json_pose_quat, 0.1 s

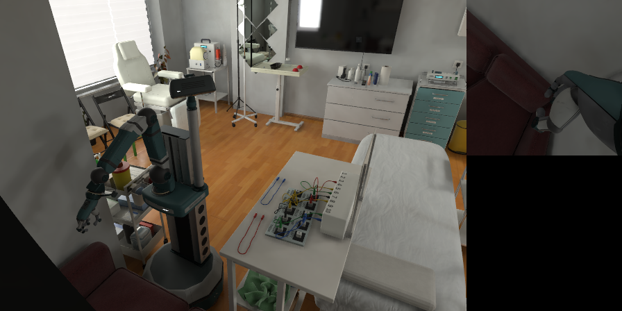R 519 26 1000, 2 0 -100, 100 2 2, 17, tips 17 25 107, 17 69 108, 6 43 74. Base. Camera 1021 1097 1915, -73 -47 -49, -53 85 -3
{"arm": {"position": [0.519, 0.026, 1.000], "rotation": [0.006, 0.700, 0.714, 0.008], "gripper": 0.017, "thumb": [0.017, 0.025, 0.107], "index": [0.017, 0.069, 0.108], "middle": [0.006, 0.043, 0.074]}, "base": [0.000, 0.000, 0.000]}

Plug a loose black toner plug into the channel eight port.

{"arm": {"position": [0.519, 0.026, 0.979], "rotation": [0.007, 0.700, 0.714, 0.007], "thumb": [0.017, 0.024, 0.107]}}
